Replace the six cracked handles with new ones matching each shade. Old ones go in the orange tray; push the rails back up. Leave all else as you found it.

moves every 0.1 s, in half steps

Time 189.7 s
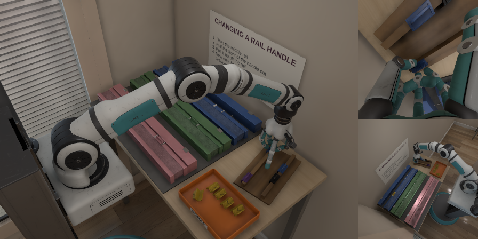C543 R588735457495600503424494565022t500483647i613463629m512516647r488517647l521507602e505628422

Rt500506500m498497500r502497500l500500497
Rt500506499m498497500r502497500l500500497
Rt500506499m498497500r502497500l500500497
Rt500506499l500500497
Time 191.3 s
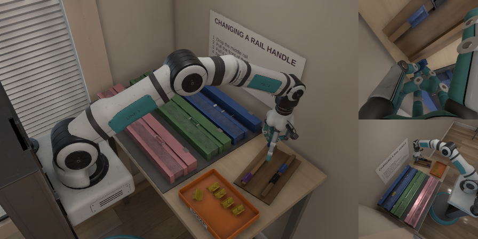C543 R587724457496600503424494565008t500493644i613463629m509511649r489511649l520507593e503621421

R499488498t500499502m499497499
Rt500500502m499497499r500498500
Rt500500501
R496496501t500499500m500497499
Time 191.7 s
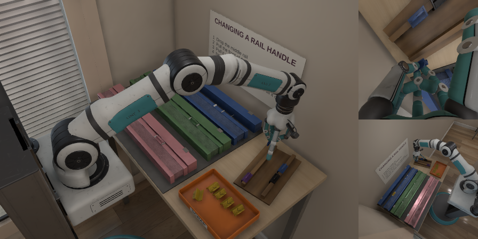C543 R587723457495600503424494565008t500491647i613463629m509509649r489510649l520507593e503621421

R487488513499512498500r500498500
R474478529499528498500m499497499r500497499
R460474548499544498500t500501499
R449476560499556498500
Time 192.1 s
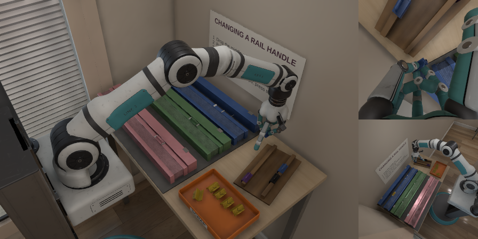C543 R581719465497600503442496582007t500490646i613463629m509508649r489508649l520507593e499616423

R443482566500562500500r500497500
R443488566500562500500
R446490567502562499500
R444492568502562499500
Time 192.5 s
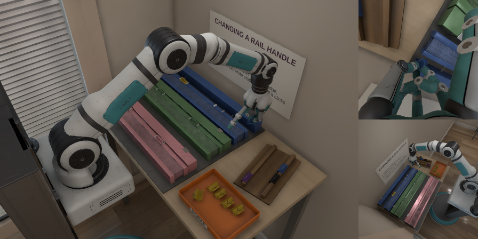C543 R569717480500600504485496599007t500490646i613463629m509508649r489507650l520507593e492609429

R443494566502564499500
R443496566502564499500
R443498566503562501500
R446498567504562499500
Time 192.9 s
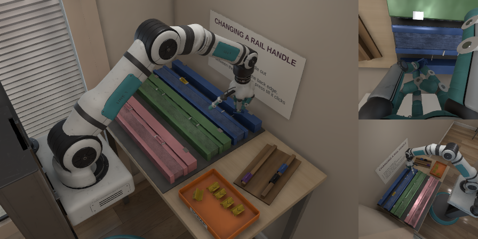C543 R557717495503600505532495595007t500490646i613463629m509508649r489507650l520507593e485606435

R446500567504564499500
R446504564504562499500
R449508557503558501500
R455508551503552501500
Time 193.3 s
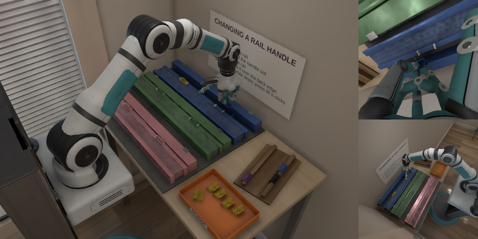C543 R546718509506600505570493572007t500490646i613463629m509508649r489507650l520507593e479606442

R468506538504538499500
R481506522504526499500
R491502508503514501500
R496500501
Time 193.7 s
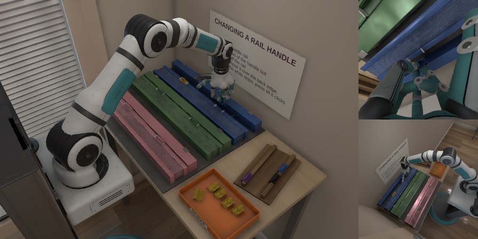C543 R542720514507600506581491559007t500490646i613463629m509508649r489507650l520507593e477607445

hold
hold
R499498498
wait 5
R499496496
hold
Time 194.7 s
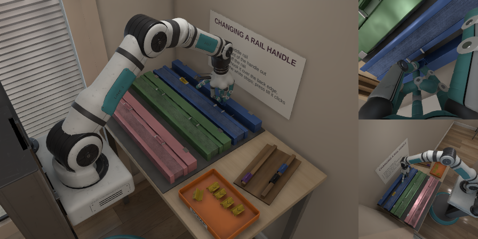C543 R542720514507600506580491559007t500490646i613463629m509508649r489507650l520507593e477607445

hold
R501498497
hold
R501500497
R499516496
R499532496
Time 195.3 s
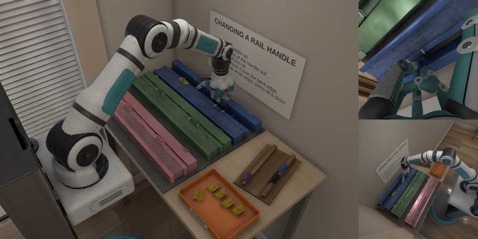C543 R542722514507600506580491559007t500490646i613463629m509508649r489507650l520507593e477608445

R499536496
R499530496
R496518493
R490510492
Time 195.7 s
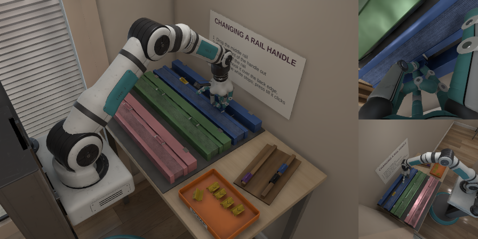C543 R541728513507600506580491559007t500490646i613463629m509508649r489507650l520507593e479610446

R486502490
R485500488
R492504491
R497508495
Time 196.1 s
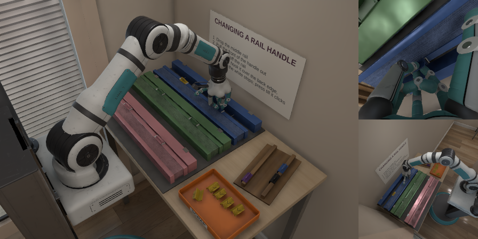C543 R540729512507600506580491559007t500490646i613463629m509508649r489507650l520507593e478609446

R497516495t500501500m499497499
R497526495m499496498
R497536495498500501500m499497499r500499500
R496542493
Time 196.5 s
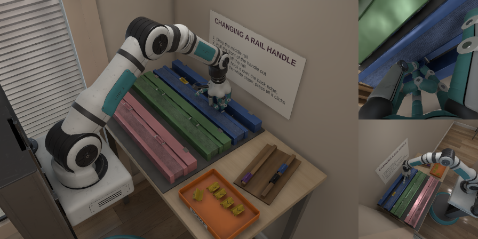C543 R540729512509599506580489559006t500490647i613463629m509506648r489506649l520507593e478609446

R494544494m499497499
hold
hold
R497524495
R499508496
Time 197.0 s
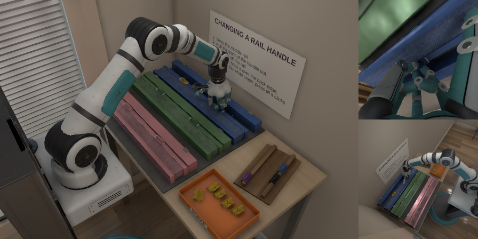C543 R540729512509599506580489559006t500490647i613463629m509506648r489506649l520507593e478610447

R499498496
R499494496
R499492496m499496498
hold
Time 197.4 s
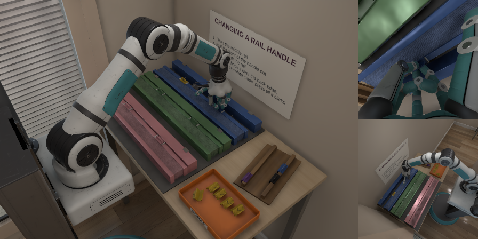C543 R540729512507600505580491559007t500489647i613463629m509506649r489506650l520507593e478609446

hold
Rt500502499
Rt500495500m502503501r498503501
Rm501504501r499504501
hold
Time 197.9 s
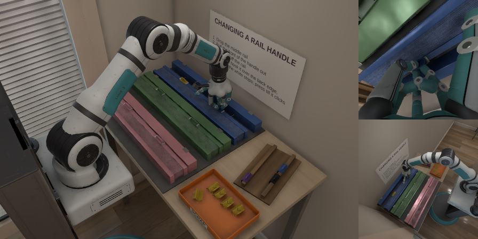C543 R540728512507600506580491559011t500486647i613463629m510508649r488508650l520507593e478609446

Rt500495499m501504500r499504500
R499500498t500496499m501504500r500504500
Rt500496499r500504500
Rt500496500m501504500r500504500
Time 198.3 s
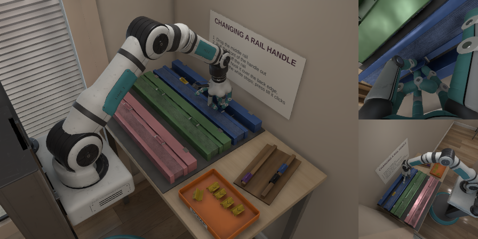C543 R540728512507600505580491559018t500481646i613463629m510512649r488512650l520507593e478609446

Rm501504500r499504500
hold
Rm502503500r499503500
Rm502503500r498503500
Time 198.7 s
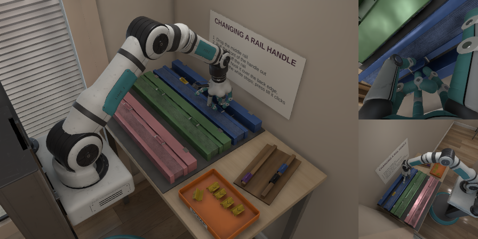C543 R540728512507600505580491559025t500478646i613463629m511516649r487516650l520507593e478609446

Rm502503500r498503500
Rm502503500r498503500
R499494498t500502500m499499497r502498496l489496526
R499476498t500498500m501501497r500500496l439480558
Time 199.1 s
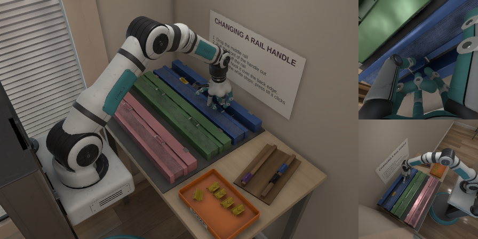C543 R540728512507600505580491559029t500478646i613463629m513518648r486519649l519506598e478609446

R497458502m501502498r500501497l376460538
R482454519
R464462543r499502500
R450472566l472491485
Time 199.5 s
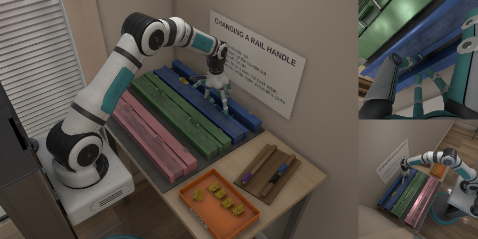C543 R536720517507600506580491559032t500476646i613463629m514520646r486519646l403469641e474606446

R442480576l488496491
R440486580l490496491
R438490581
R438494581
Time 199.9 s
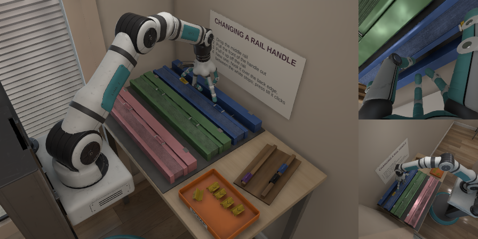C543 R523717535507600505580491559032t500476646i613463629m514520646r486520646l389464631e468610454

R438496581
R438498581
R439502578
R443506573
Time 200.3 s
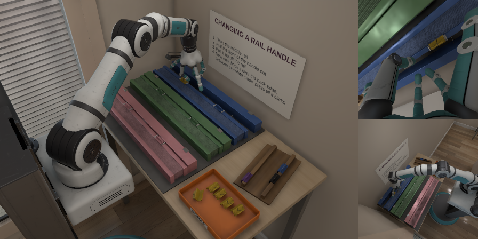C543 R510717553507600505580491559032t500476646i613463629m514520646r486520646l387463629e463619463

R451508563
R465508545
R479508526
R489504512
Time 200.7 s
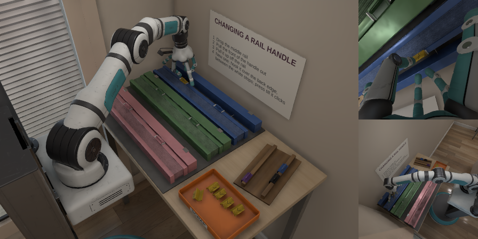C543 R502719563507600505580491559032t500476646i613463629m514520646r486520646l387463629e460629469

hold
R499498498
hold
hold
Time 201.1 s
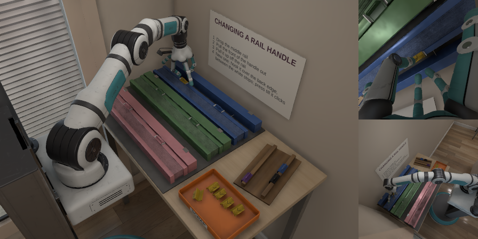C543 R501720565507600505580491559032t500476646i613463629m514520646r486520646l387463629e459630470

hold
R499518496t500503500m498498500r502497500
R498540497t500504500m498496500r503496500
R498544497t500504500m498496500
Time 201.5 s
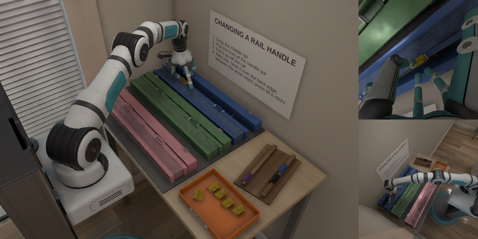C543 R501726565507600505580491559027t500479646i613463629m513518646r488517647l387463629e460632470

R499532498t500504500m497496500r503496500
R499520496t500504500m497496500r503496500
R499508496t500504500m497496500r503496500
R501502497t500504500m497496500r503496500
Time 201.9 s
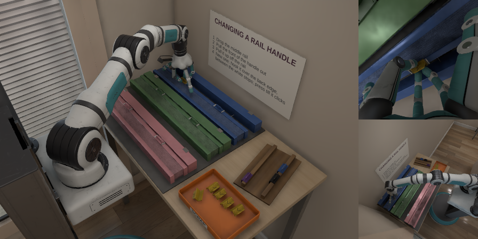C543 R501730565507600505580491559017t500484646i613463629m510514647r491513647l387463629e460635471

Rt500504500m497496500r503495500
Rt500504500m497496500r503496500
Rt500504501m497496500r504495500
Rt500504500m497495500r504495499
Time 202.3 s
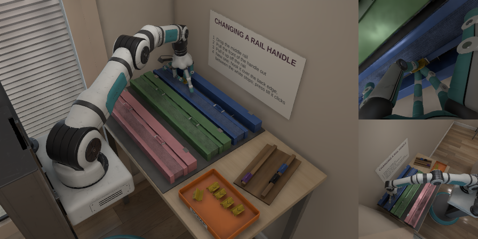C543 R502729565507600506580491559008t500488647i613463629m507510647r493510648l387463629e460635471

Rt500505500m496495499r505494500
Rt500501500m495494502r505493501
Rt500507496i499500501m493492498r507491497l501501501
Rt500521485i496501504m487484485r513484484l502501502
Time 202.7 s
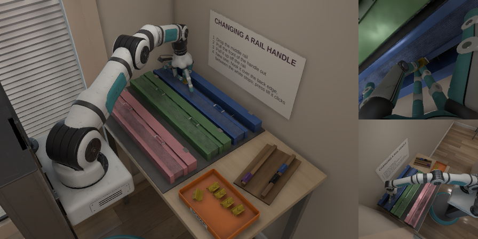C543 R502729565508600506580490559001t500490647i612463629m506505651r494506650l388463629e460635471

R497506495t500532473i494502505m481476471r519476471l504502504
R496502493t500534469i494502505m479475466r521474468l506502505
R497494495t500534471i494502505m480474469r521474471l506502505
R498486497t500532473i494502505m480473472l506502505
